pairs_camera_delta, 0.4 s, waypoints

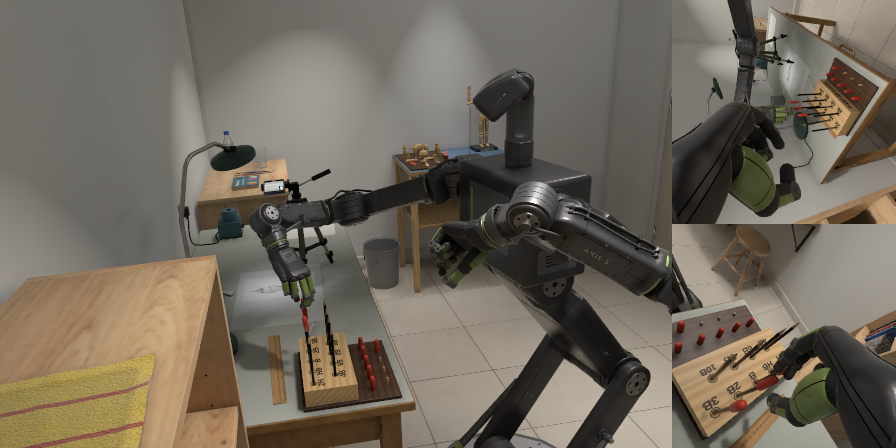R -88 190 1347, 9 94 34, 59 23 -78, 24, tips 15 27 124, 24 67 125, 6 66 125, -10 41 66, -22 39 60. L 184 99 955, -61 76 24, 4 33 -94, 10, tips 18 -29 106, 18 -64 108, 7 -44 74, -10 -40 66, -21 -39 60. Base. Camera 837, -8 -94 -34

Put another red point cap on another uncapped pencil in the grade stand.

R: position x=+48 y=-23 z=-16 rotation rx=+0.3 ry=-0.1 rz=+0.0 thumb thumb_x=+0 thumb_y=+0 thumb_z=+0 middle middle_x=+0 middle_y=+0 middle_z=+0 ring ring_x=+0 ring_y=+0 ring_z=-1 little little_x=+1 little_y=+1 little_z=-1 | L: position x=+0 y=+0 z=+0 rotation rx=-0.4 ry=+0.3 rz=+0.6 grip=+1 thumb thumb_x=+0 thumb_y=+0 thumb_z=+0 index index_x=+0 index_y=+0 index_z=+0 middle middle_x=+0 middle_y=+1 middle_z=+0 ring ring_x=+0 ring_y=+0 ring_z=+0 little little_x=+0 little_y=+0 little_z=+0 | base forward=+0 left=+0 turn_left=+0.0
